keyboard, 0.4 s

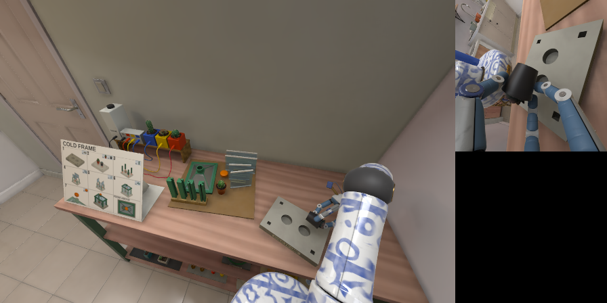R 357 630 334, -81 53 -27, 43 83 35, 39, tips 0 -50 149, 11 8 149, -15 12 149. Base. Camera 723, 0 64 77, 100 0 0

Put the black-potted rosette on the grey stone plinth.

> a5 f1 s5 k13 e9 l5 x15
